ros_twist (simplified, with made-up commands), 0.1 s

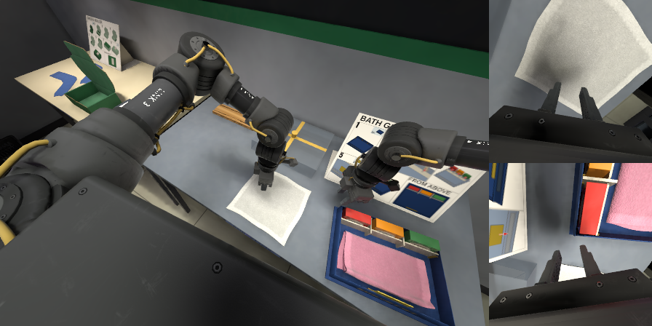R 512 -182 100, 0 1 -100, -94 -34 -1, 36. L 452 100 85, 0 0 -100, -97 -26 0, 36. Base. Head 25 54. Camera 116 30 683, 53 25 -81, 42 -91 0

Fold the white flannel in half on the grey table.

right_twist: {linear: {x: -0.138, y: 0.170, z: -0.002}, angular: {x: -0.03, y: 0.05, z: -0.70}}
right_gripper: {position: 0.036}
left_twist: {linear: {x: 0.009, y: 0.163, z: -0.059}, angular: {x: -0.01, y: 0.01, z: -0.96}}
left_gripper: {position: 0.036}
cmd_vel: {linear: {x: 0.000, y: 0.000}, angular: {z: 0.00}}
head: {pan: 0.00, tilt: 0.00}
